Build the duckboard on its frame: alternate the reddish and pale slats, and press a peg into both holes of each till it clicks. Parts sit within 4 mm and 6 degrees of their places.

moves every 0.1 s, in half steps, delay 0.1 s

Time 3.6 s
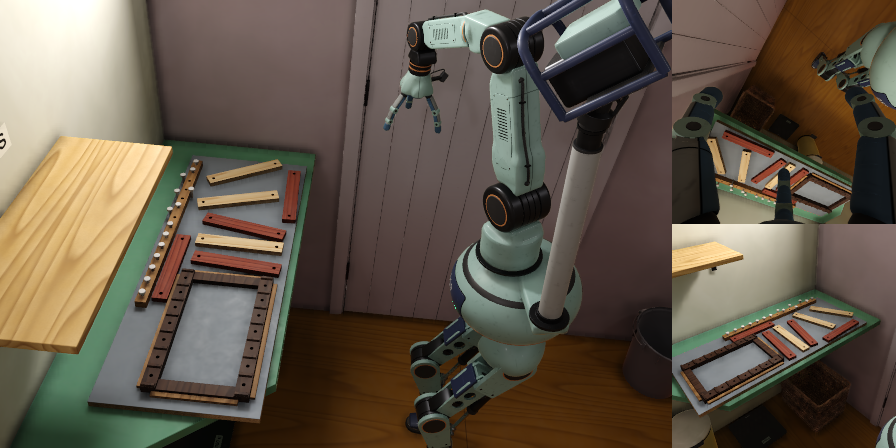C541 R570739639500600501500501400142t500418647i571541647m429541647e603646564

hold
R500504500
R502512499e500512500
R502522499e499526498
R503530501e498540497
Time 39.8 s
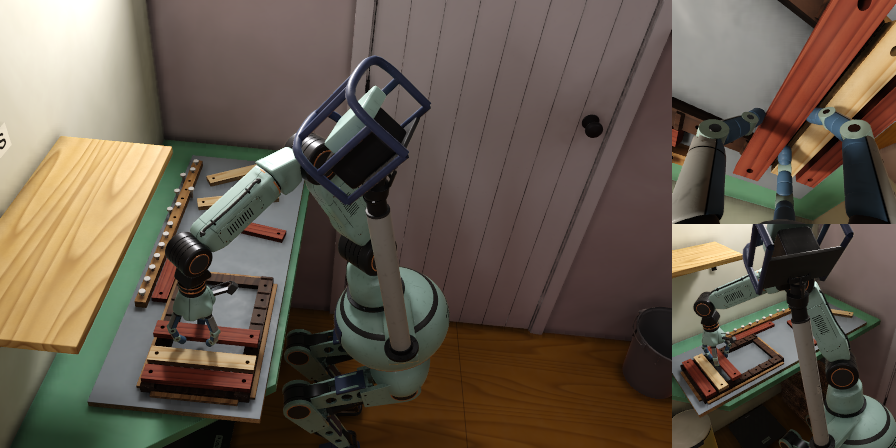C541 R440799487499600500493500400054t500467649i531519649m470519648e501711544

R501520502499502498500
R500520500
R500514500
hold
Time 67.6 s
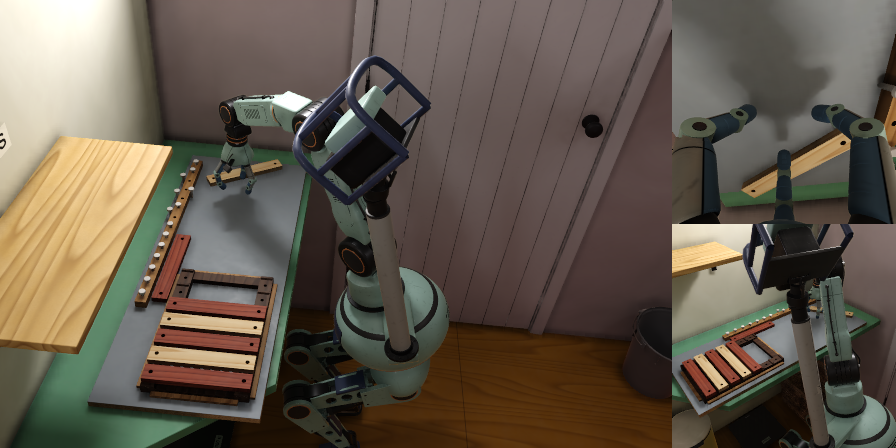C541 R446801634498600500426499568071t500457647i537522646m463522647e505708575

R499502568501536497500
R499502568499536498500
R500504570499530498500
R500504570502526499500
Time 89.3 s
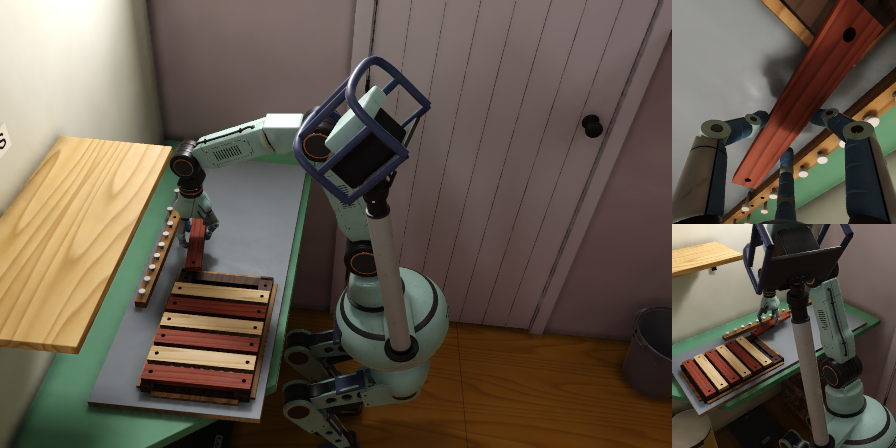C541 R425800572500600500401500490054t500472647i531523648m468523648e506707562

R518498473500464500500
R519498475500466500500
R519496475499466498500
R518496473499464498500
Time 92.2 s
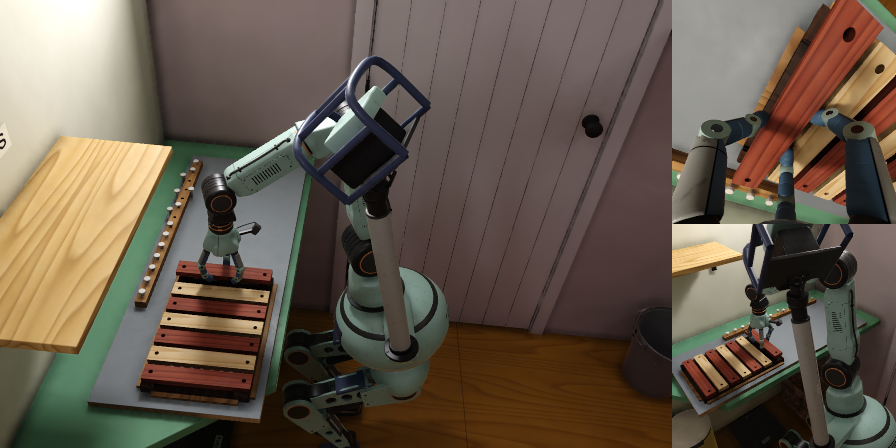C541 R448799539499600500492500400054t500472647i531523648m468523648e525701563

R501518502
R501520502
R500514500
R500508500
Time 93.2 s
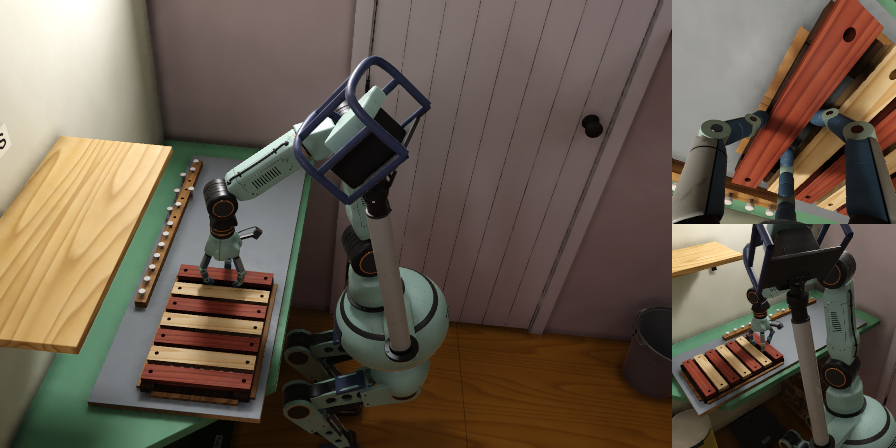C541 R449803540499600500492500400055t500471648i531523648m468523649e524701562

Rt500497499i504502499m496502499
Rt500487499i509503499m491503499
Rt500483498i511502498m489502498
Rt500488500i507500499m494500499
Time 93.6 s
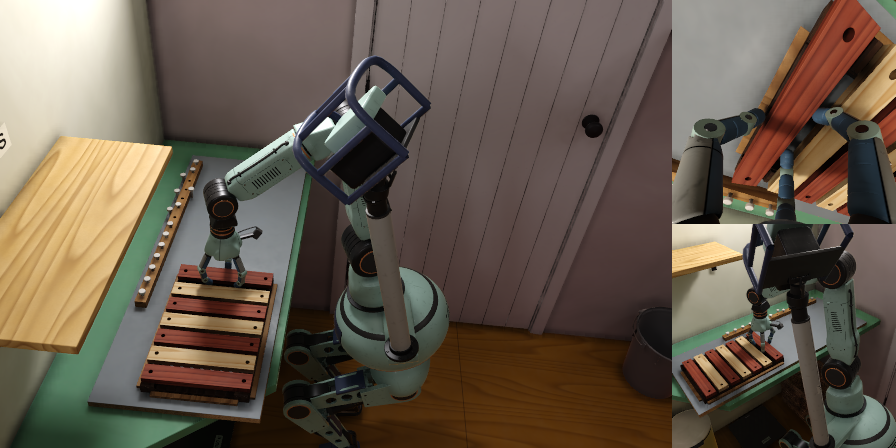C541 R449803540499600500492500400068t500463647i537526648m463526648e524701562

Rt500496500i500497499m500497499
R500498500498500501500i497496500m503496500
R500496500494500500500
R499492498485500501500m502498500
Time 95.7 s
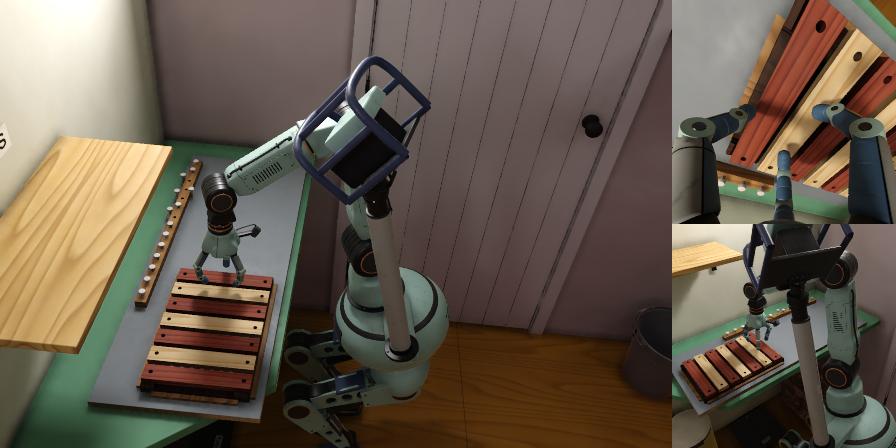C541 R447797533498600495491495401069t500458647i537521647m463521647e525701563

R429498484502520499500t500503499i498498499m502498499
R417502484502526499500t500506499i493496498m507496498
R414502482502530499500t500505500i495497500m505497500
R410502482502530499500t500505499i494497498m507496498
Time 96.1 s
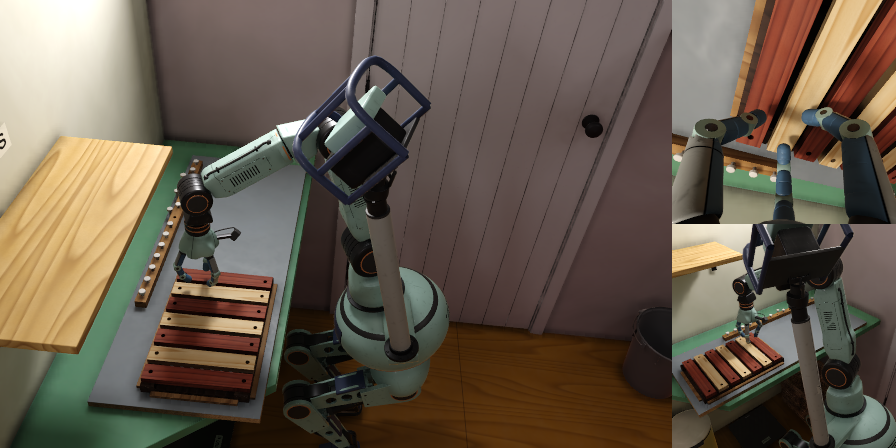C541 R433796530499600497477497403046t500469646i527515646m473515646e512705558

R410504482502528499500t500509497i488493496m512493496
R410504482502528499500t500502499i498499499m503499499
R412504483503528501500t500505498i494497498m506497498
R421506484503524501500t500496502i505503503m494503503
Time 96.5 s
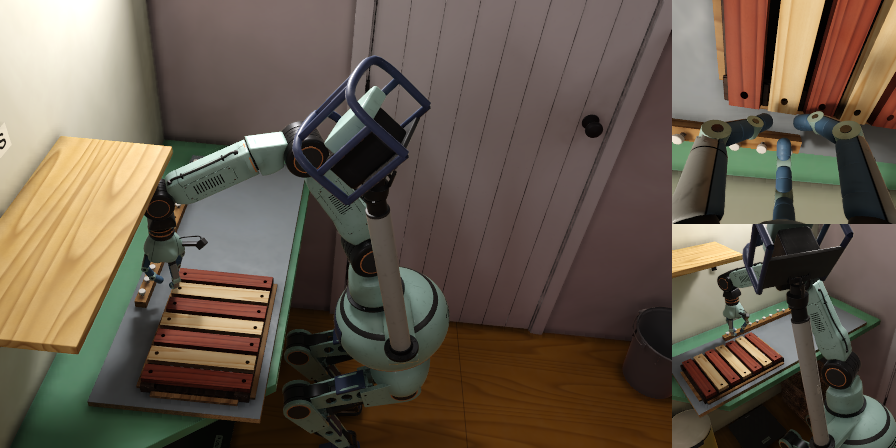C541 R411796526500600499453499412026t500477645i518510644m483510644e490716551

R439508487503516501500t500497502
R461508492501508502500
R480508496
R493506498
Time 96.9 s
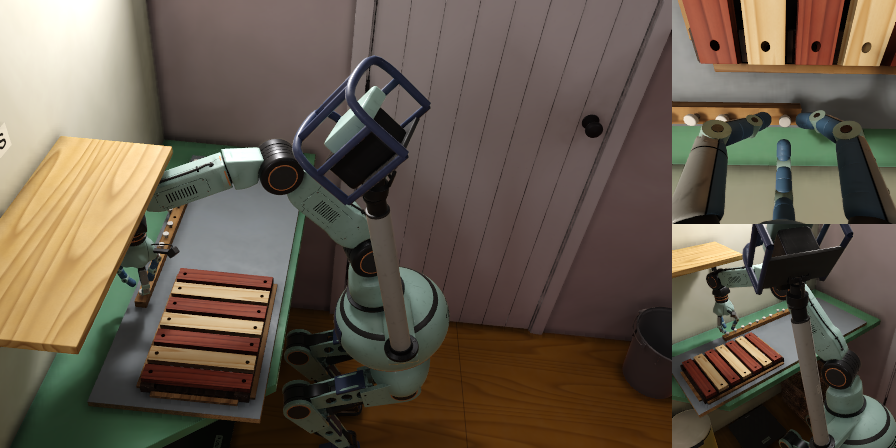C541 R399798523500600500444500417034t500474646i521513646m478512646e482722549

R497504499
R500502500500500500500
hold
hold
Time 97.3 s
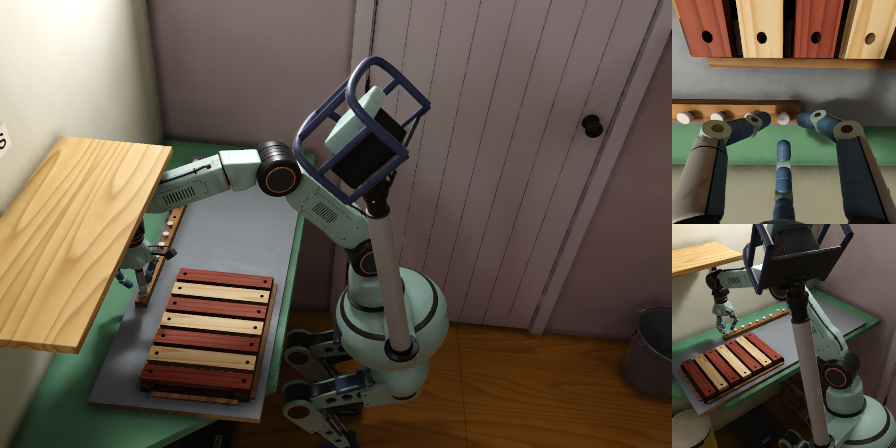C541 R398799523499600500444500417035t500474647i522513647m477513647e481723548

R502514499t500505500i496497500m505498500
R502526499
R502524499t500505500i496497500m505498500
R500516500t500505500i495498500m505497500
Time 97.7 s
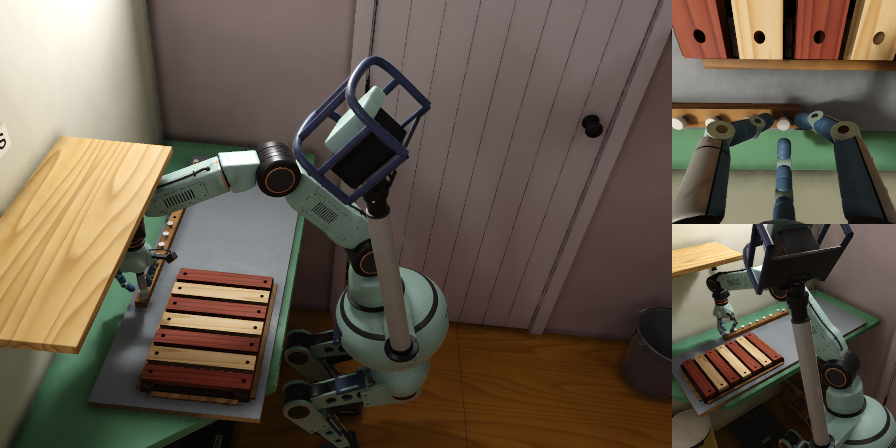C541 R398802523499600500444500417028t500478647i519511647m481511647e481723548

R500508500t500505500i495498500m505497500
R500504500t500505500i495498500m505497500
Rt500505500i495497500m505497500
Rt500505500i496497500m505497500
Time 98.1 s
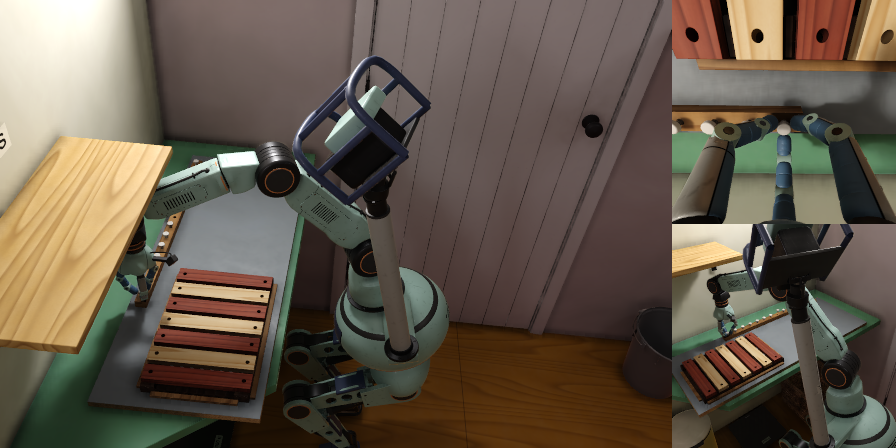C541 R398804523499600500444500417015t500485647i513508647m487508647e480723548

Rt500501500i499499500m505497500
Rt500505497i493496496m507496496
Rt500510494i486492491m513492491
hold
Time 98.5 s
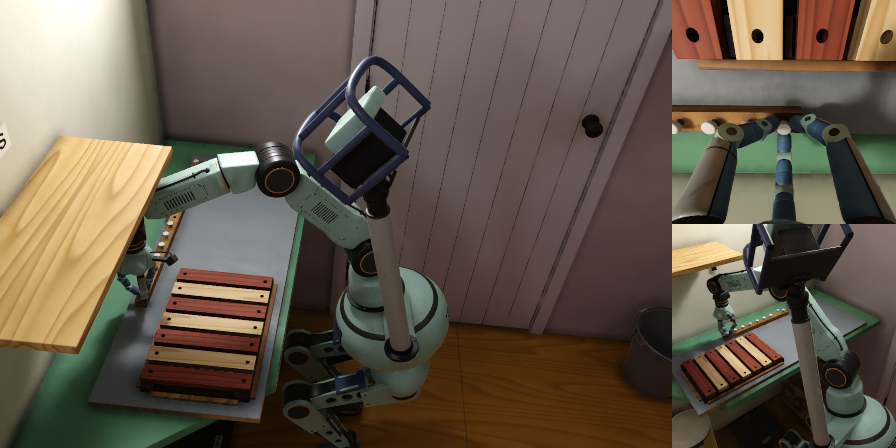C541 R398804523499600500444500417012t500486647i513507647m489507647e480723548

Ri487493493
R500490500i488493493m512494493
R500480500t500509496
R500468500
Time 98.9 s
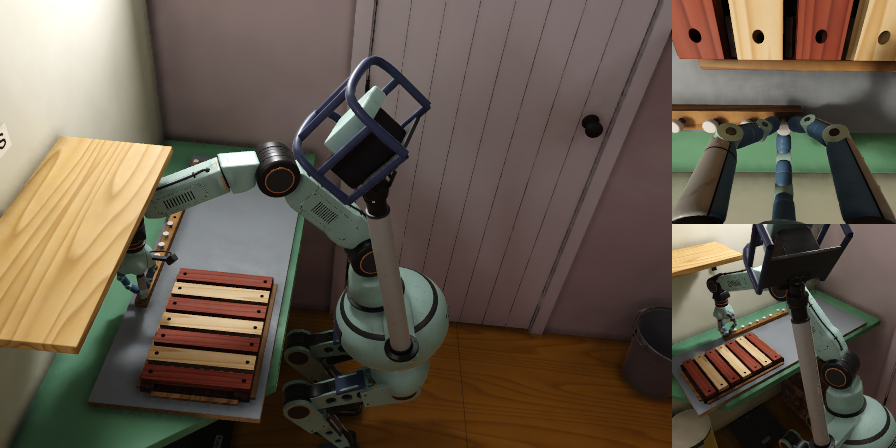C541 R398803523499600500444500417011t500486646i512507646m489506646e481723548

R503462497
R523468480
R546480460
R561482444
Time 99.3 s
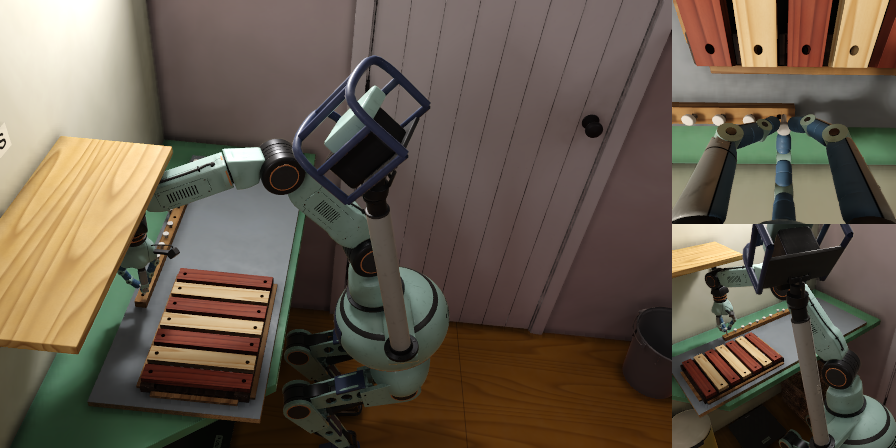C541 R402796520499600500444500417011t500486646i512507646m489506646e483721548

R570480437
R573480434
R573480434t500510495i487492493
R575480433t500511495i487491492m513493492
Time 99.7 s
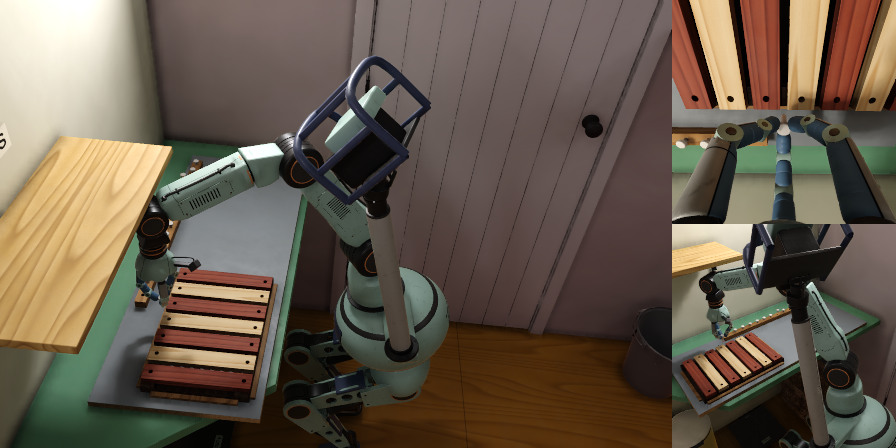C541 R419791504499600500444499417011t500486646i512507646m489506646e495714546

R575482433t500512494i485490491m515492491
R575486433t500513493i484490490m516492490
R574490431i483490489
R574496431t500513493
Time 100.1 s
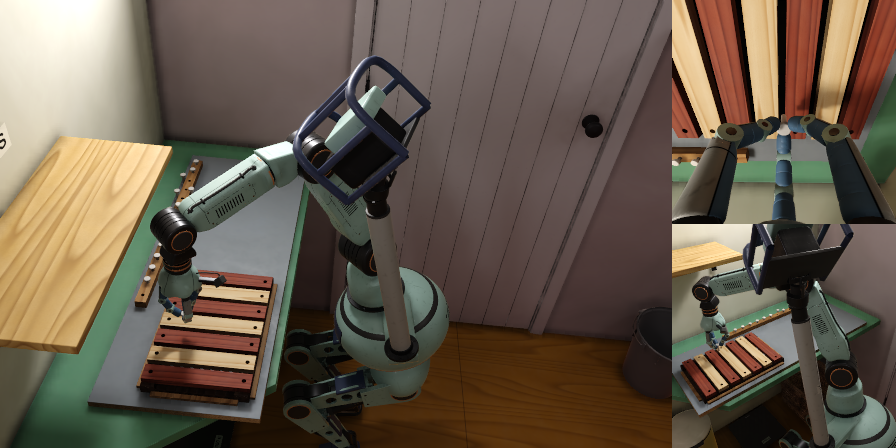C541 R434788491499600500444499417011t500486646i512507646m489506646e500711546

R576500430m516491490
R577504432
R575504433
R576506430
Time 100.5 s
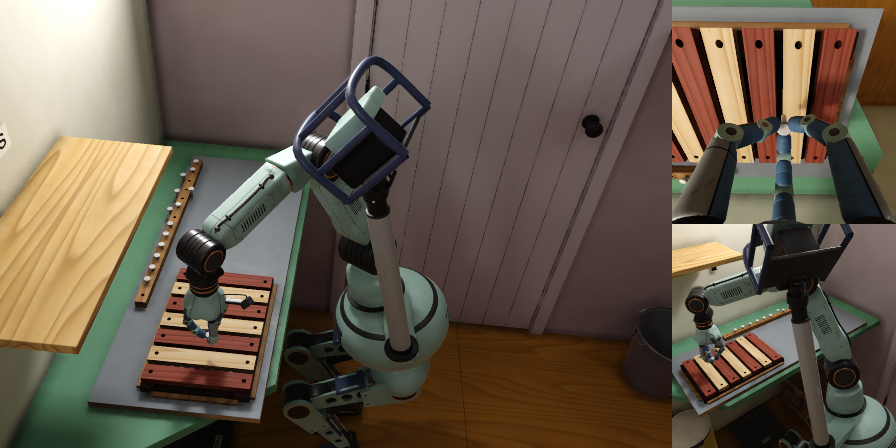C541 R450788476499600500444499417010t500487646i512507646m489506646e505709543

R575508433
R563508443
R550508454
R532510470
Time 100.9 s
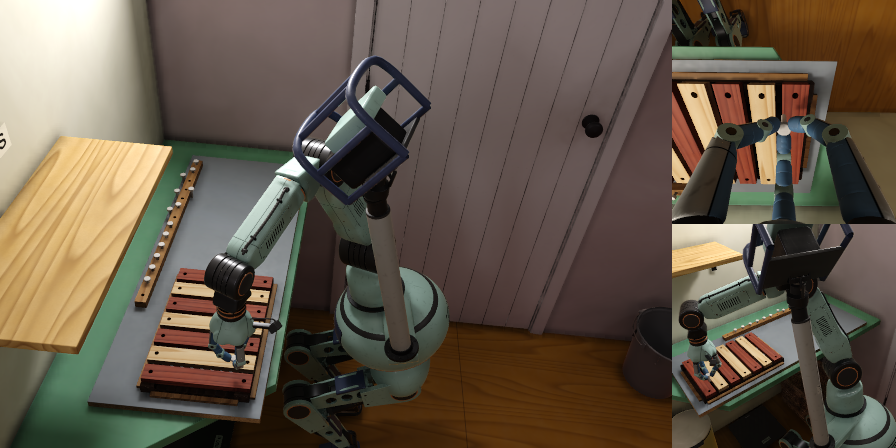C541 R466790462499600500444499417010t500487646i512507646m489506646e507710538

R518510484
R508508493
hold
hold
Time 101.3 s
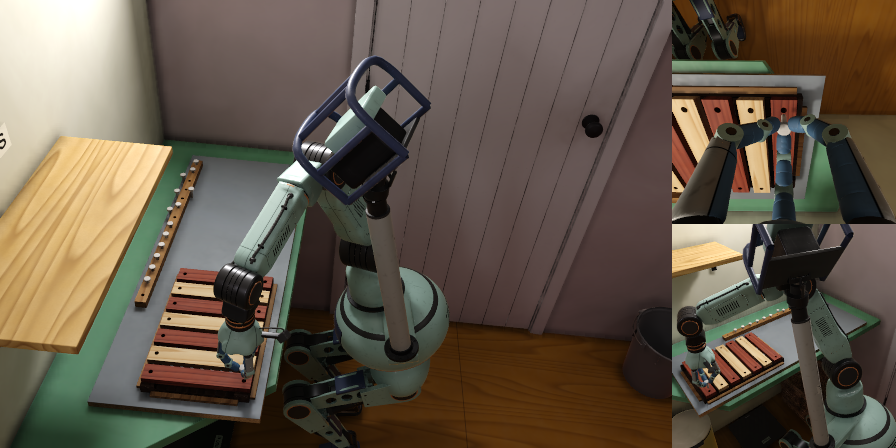C541 R469792459499600500444499417010t500487646i512507646m489506646e507710536

hold
R498508501496500495500
R499518503492500494500
R499522503494500496500
R500522500
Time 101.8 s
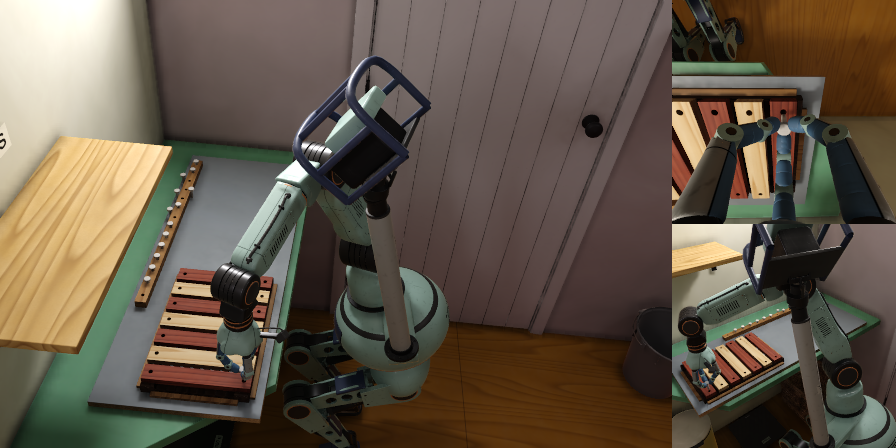C541 R469794459502600497444498417010t500487646i512507646m489506646e507710536

R499522498
R500520500
R498518501
R500518500
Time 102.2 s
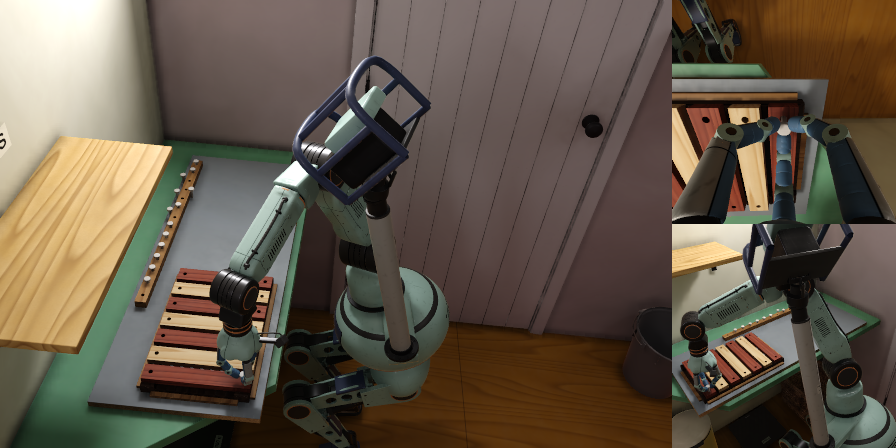C541 R469798459503600496444498417010t500487646i512507646m489506646e506711536

R500512500
R500506500
hold
hold
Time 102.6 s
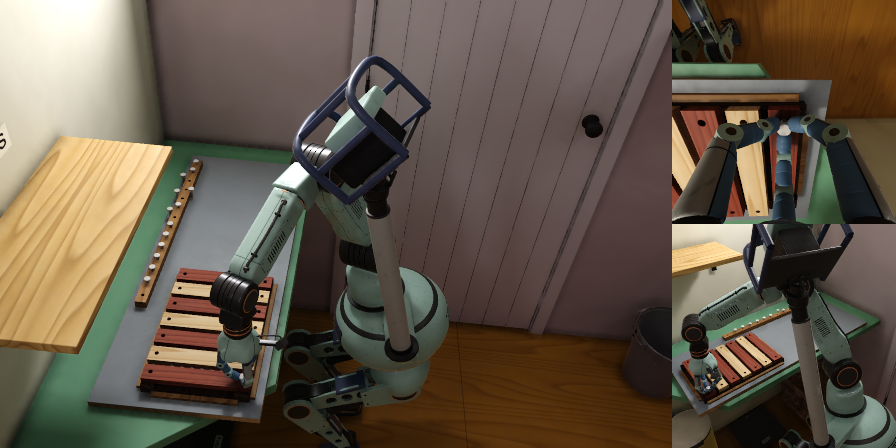C541 R469800459503600496444498417010t500487646i512507646m489506646e506711535

R500502500t500506497i491494495m509496495
Rt500500501i499500500m501500500
R500500500t500498500i502501500m498501500
R500496500t500496500i503502500m496502500
R499486498t500489500i509505500m490506500
R498476501t500489500i510505500m490506500
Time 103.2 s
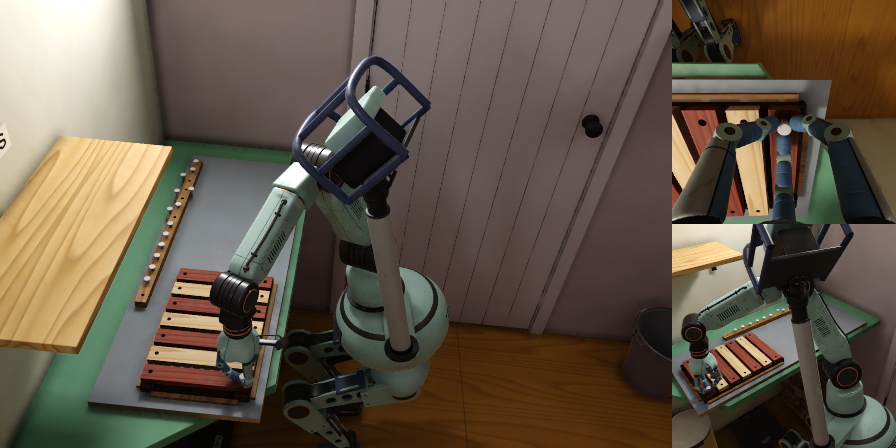C541 R469799459503600496444498417017t500483646i515509646m486508646e506711536

R488472515t500493500i507504500
R473472528
R455482549
R439494565501500502500
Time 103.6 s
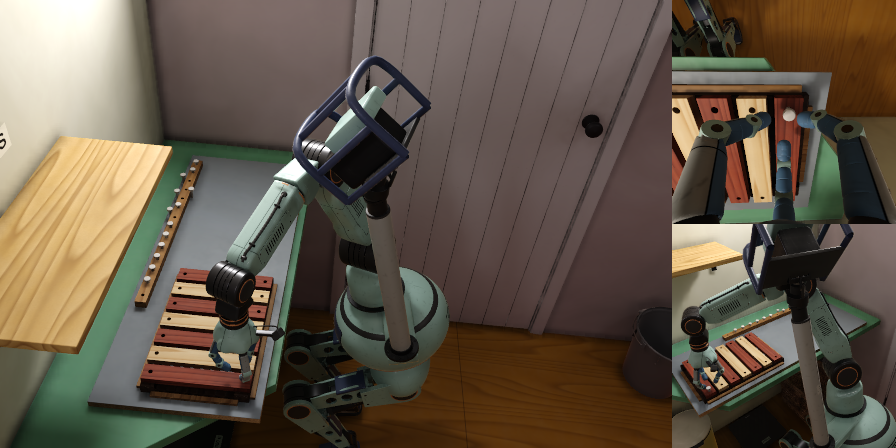C541 R466794462503600496444498417036t500474646i523513646m478513646e506710538

R432500573
R430502574503500501500
R430504574
R431504571503500501500
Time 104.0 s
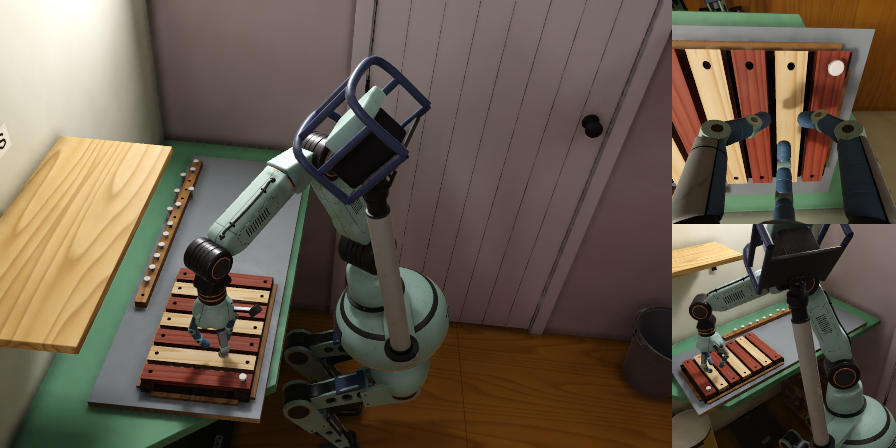C541 R452794478502600496444498417036t500474646i523513646m477513646e505709544

R433504571
R432504573503500503500
R432504573
R432504573
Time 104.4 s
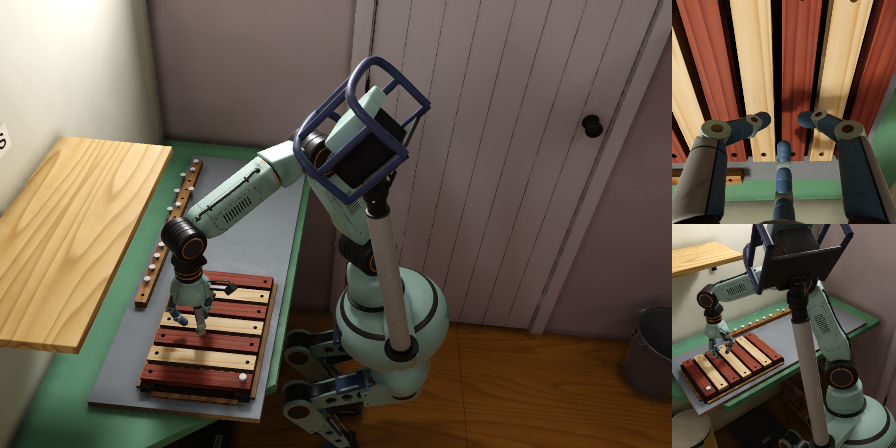C541 R436794494502600497444499417036t500474646i523513646m477513646e502710547

R432506573503500501500
R433504571
R433504571503500503500
R434504573
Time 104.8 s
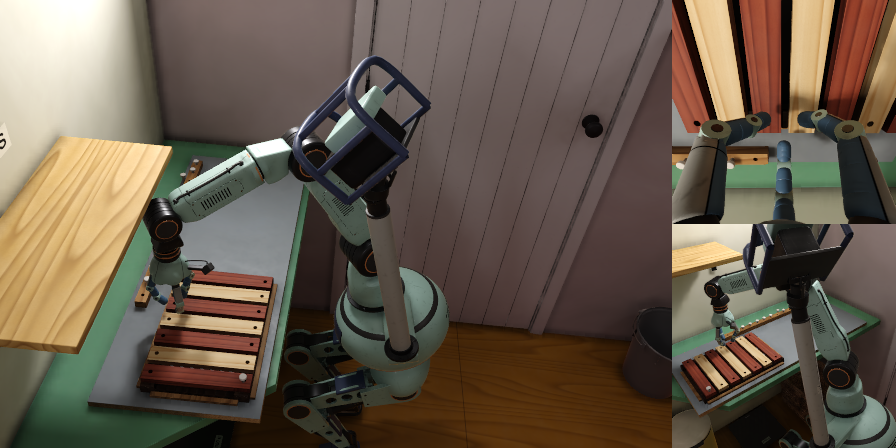C541 R421795510501600498445499417036t500474646i523513646m477513646e496712549

R434506573
R433506571
R442508561
R454508551
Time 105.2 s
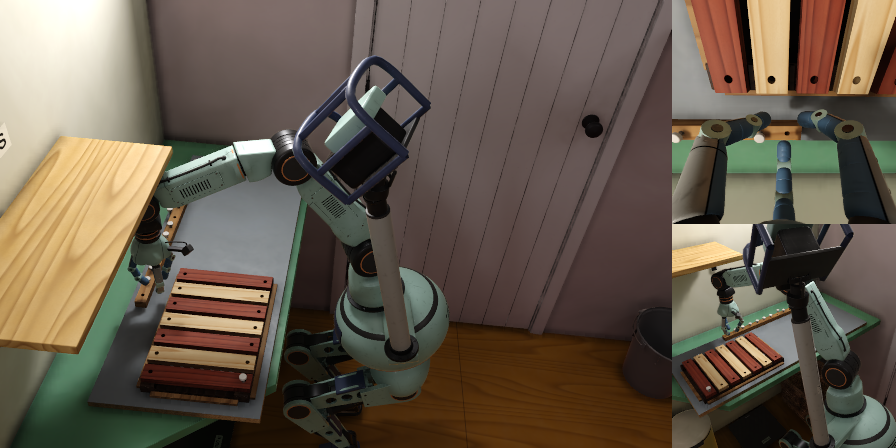C541 R407796526500600499444499417036t500474646i523513646m477513646e488717551

R471508533
R482510516
R494508506
R498504501501500502500
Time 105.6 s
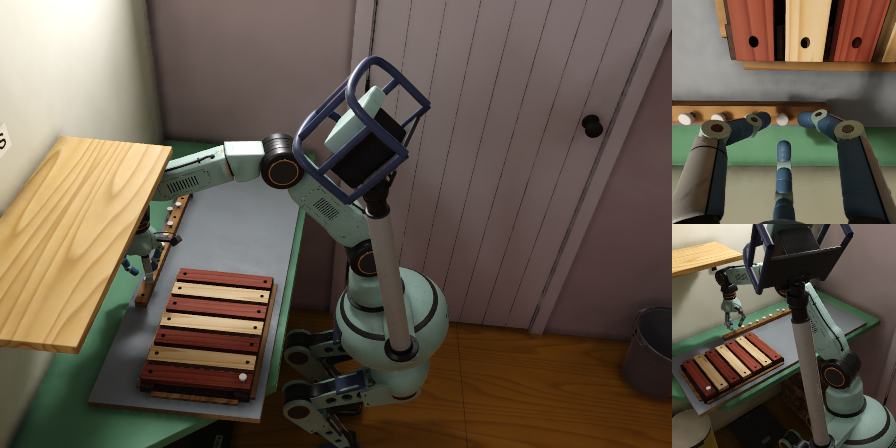C541 R399799534500600500444500417036t500474646i523513646m477513646e483721553

R500500500
hold
hold
R502514499t500504500i496498500m504498500
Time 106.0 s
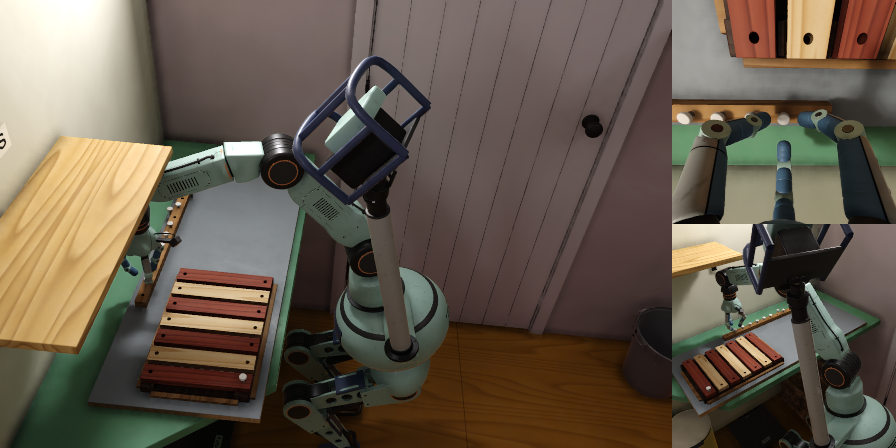C541 R399799534499600500445499417036t500474646i523513646m477513646e483721553

R502526499
R502524499502500499500t500504500i496498500m504498500
R500516500t500504500i496497500m504497500
R500510500t500504500i496497500m504497500
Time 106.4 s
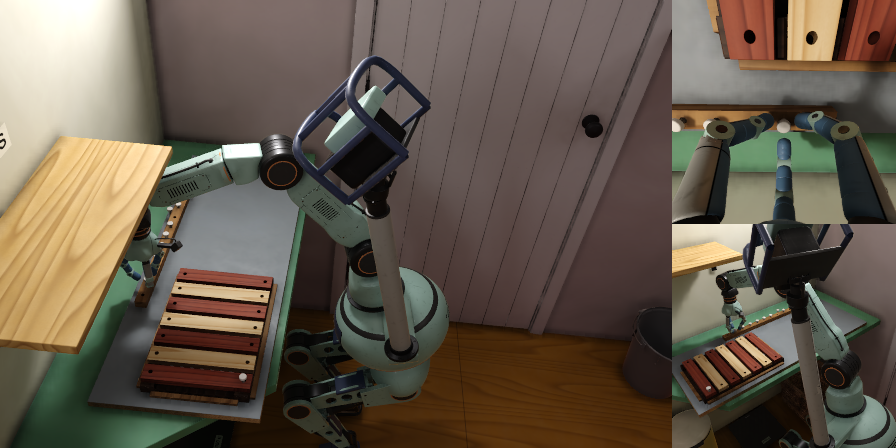C541 R399803534500600500445500417028t500478646i519511647m481511646e483721552

Rt500504500i496497500m504497500
Rt500504500i496498500m504498500
Rt500504500i496498500m504498500
Rt500504500i496498500m504498500
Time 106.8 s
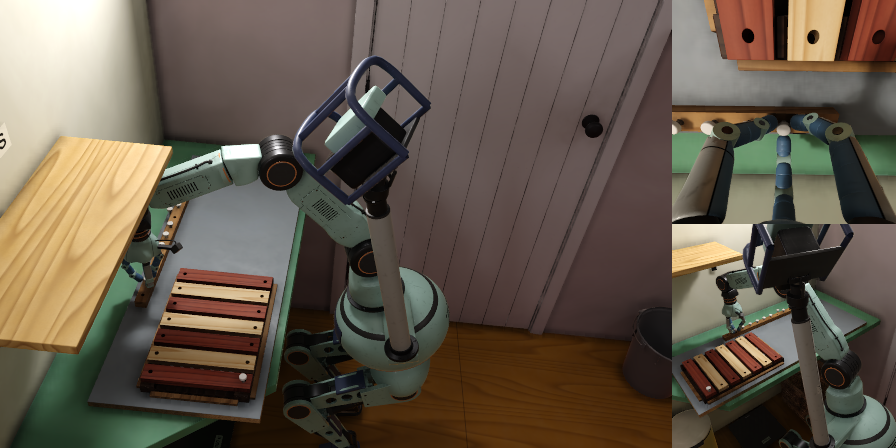C541 R399804534500600501445500417018t500483646i515508647m485508647e482721552

Rt500504500i495497500m504498500
Rt500499500i499499500m501500500
Rt500505498i493496496m507496496
R500500500t500510494i486492491m514492491
R500490500t500514492i482490488m518490488
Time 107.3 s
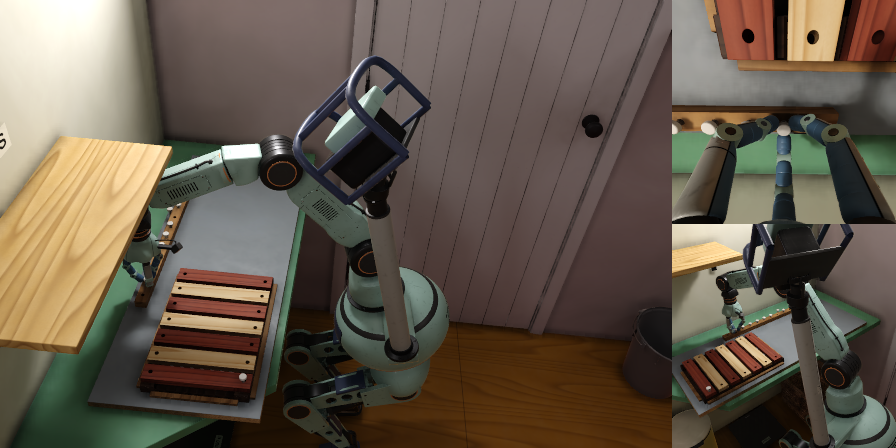C541 R399804534500600501445500417014t500485647i513507647m487507647e482721552

R500480500m517491490
R500468500t500513494m516491490
R501462496t500512494
R507472470
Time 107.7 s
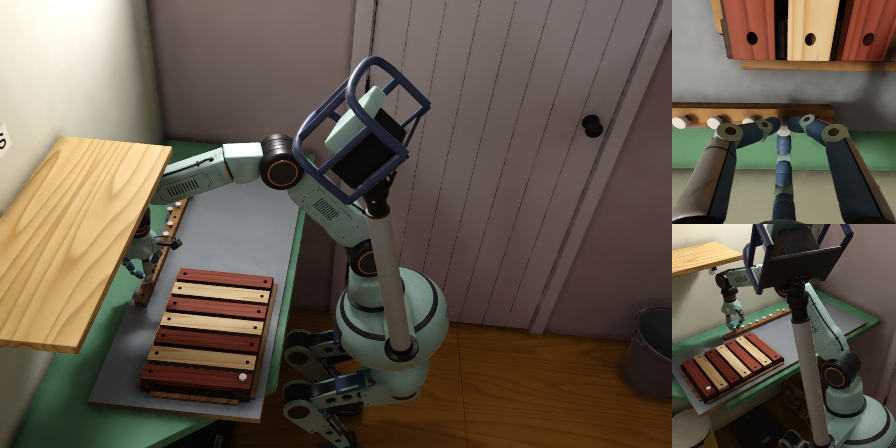C541 R399799534499600501444500417011t500487646i511506646m488507646e483720552

R516486440i484491490
R521492417
R523492406
R524492401
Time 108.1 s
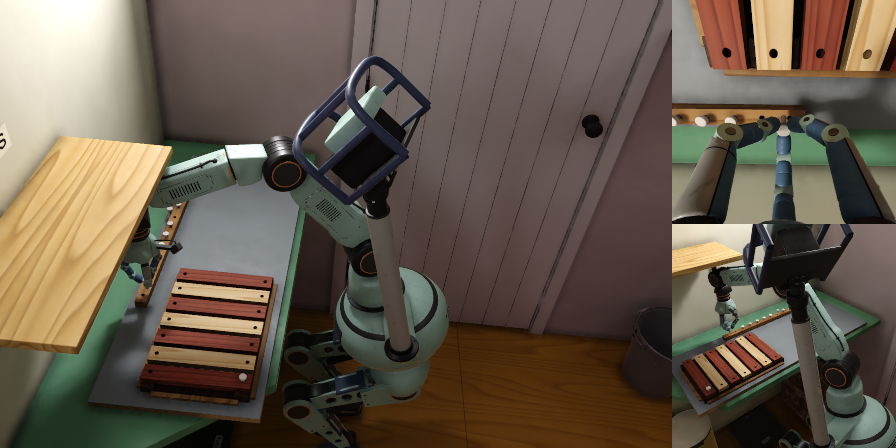C541 R402796523499600501445500417011t500486646i511506646m488507646e484720549

R522490402
R524490401
R524490401
R524490401
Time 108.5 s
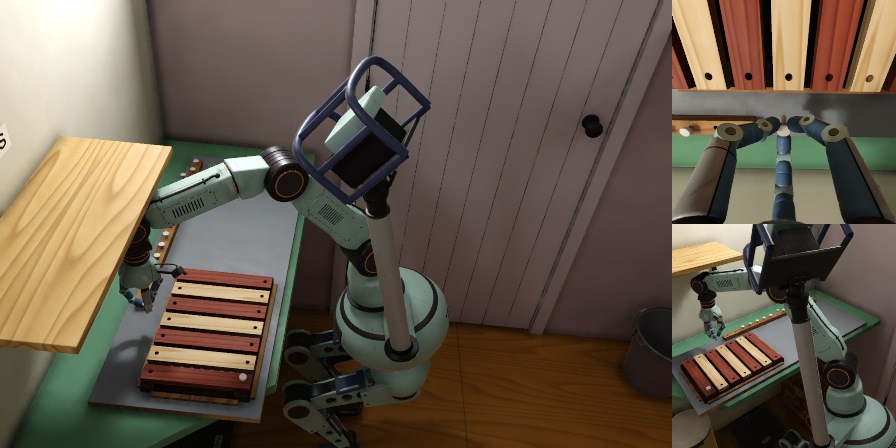C541 R407794501500600501444500417011t500486646i511506646m488507646e484722541

R524492401
R524492401
R523492404498500501500
R521494417
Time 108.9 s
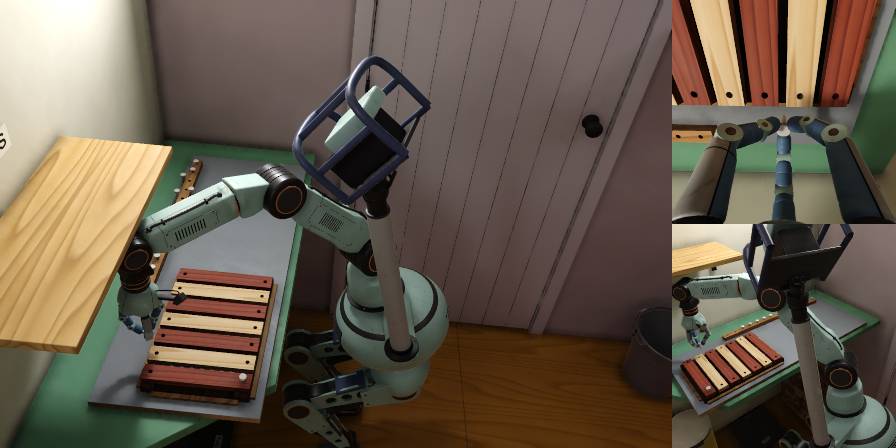C541 R413791476500600501444500417011t500486646i511506646m488507646e483729527

R518498433
R511504456
R506508475
R501506491
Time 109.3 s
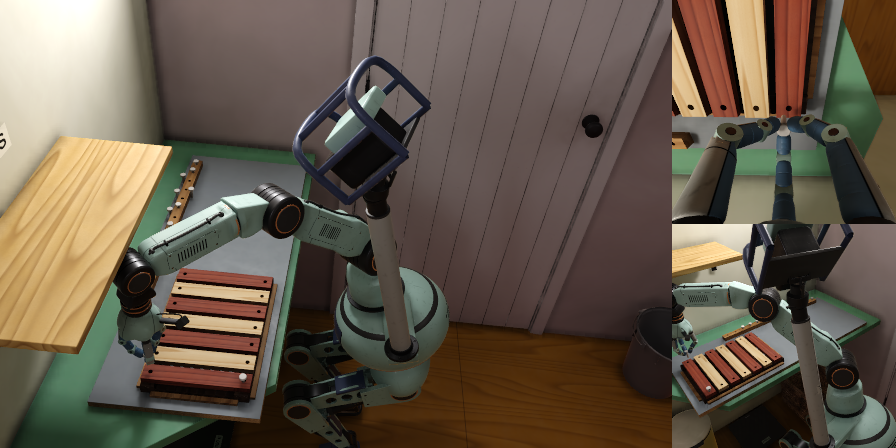C541 R417791464499600500444500417011t500486646i511506646m488507646e482733521

hold
hold
R500500500
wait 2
R502510499501500497500
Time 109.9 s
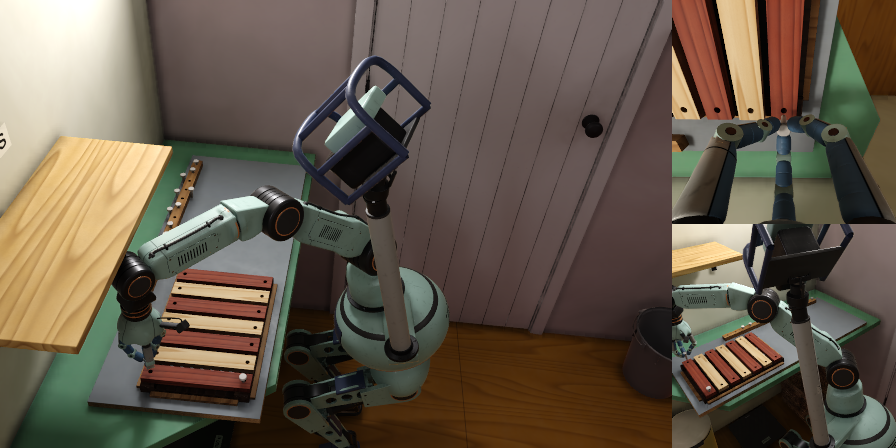C541 R417792463499600500444500417011t500486646i511506646m488507646e482733521

R501518497
R499522498501500497500
R500522500
R500522500
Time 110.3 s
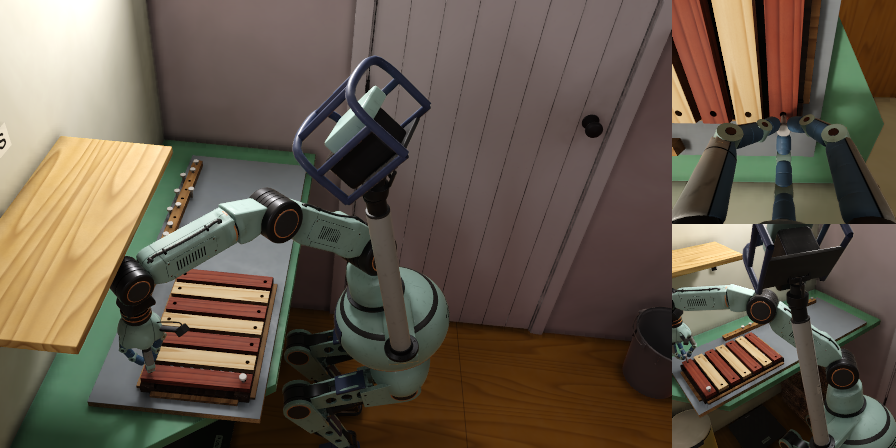C541 R417795462501600501444501417011t500486646i511506646m488507646e481735520

R500520500
R500518500
R500518500
R500512500
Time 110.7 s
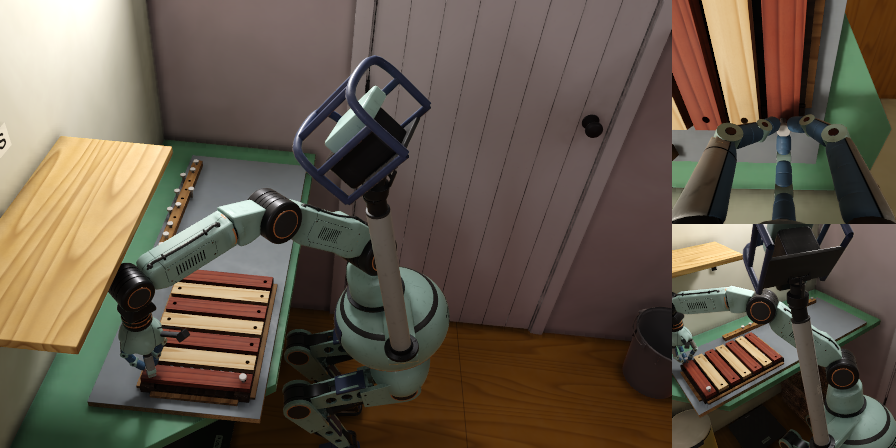C541 R417799462501600501444501417011t500486646i511506646m488507646e481735520

R500506500
hold
hold
Rt500506497i491495496m508495496
